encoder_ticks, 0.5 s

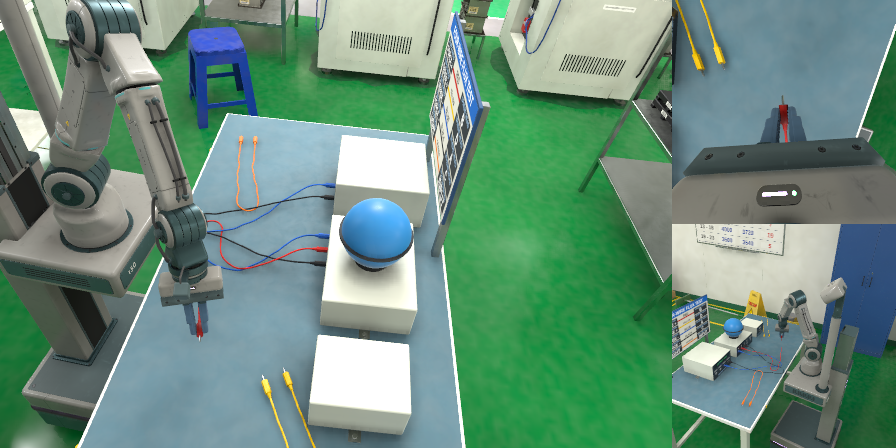R joints -13 20 -46 129 10 22 29, 418 -238 81, 13 -29 -95, -92 -39 -1, 11. Torso joints 443. Base. Camera 714 -713 904, -7 71 -71, 98 18 7
1903,2277,1521,3512,2160,2303,2373,11,443,0,0,2048

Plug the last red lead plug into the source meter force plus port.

1625,2240,1466,3573,2093,2289,2471,0,443,0,0,2048
